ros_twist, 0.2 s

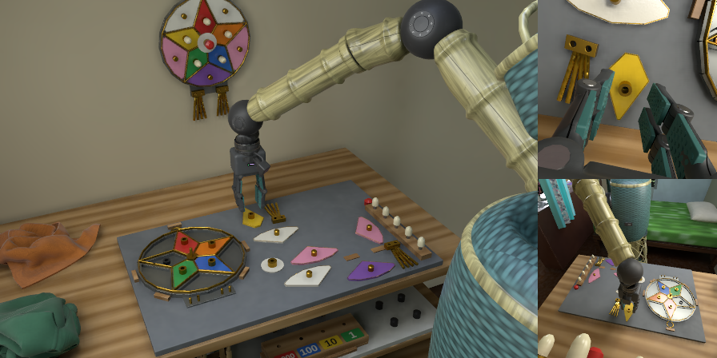R 849 -8 856, -1 1 -100, 31 95 1, 40. Camera -221 667 1626, 72 -49 -49, -58 -81 -3

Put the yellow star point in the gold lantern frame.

twist: {linear: {x: 0.000, y: -0.009, z: -0.004}, angular: {x: 0.00, y: 0.00, z: 0.00}}
gripper: {position: 0.040}
